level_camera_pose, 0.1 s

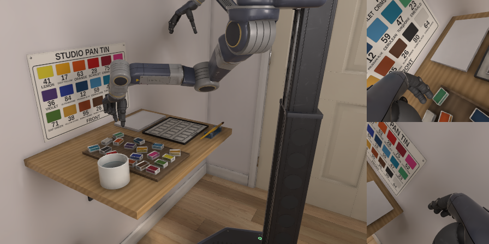R -1 86 1371, 0 100 0, -98 0 18, 96, tips 15 -12 123, 21 106 124, 4 106 125, -13 107 122, -28 104 102. L -244 391 986, 0 100 0, 48 0 -88, 44, tips 15 -17 124, 24 -76 125, 6 -76 125, -10 -40 66, -21 -39 60. Base. Camera 495, 0 37 93, 100 0 0
R500522593500600500402500518096t500500500i500500500m500500500r500500500l500500500 L439598496500600500548500412044t500500500i500500500m500500500r500500500l500500500 B500500500

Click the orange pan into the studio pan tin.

L438600496500600501546500411044m500501500
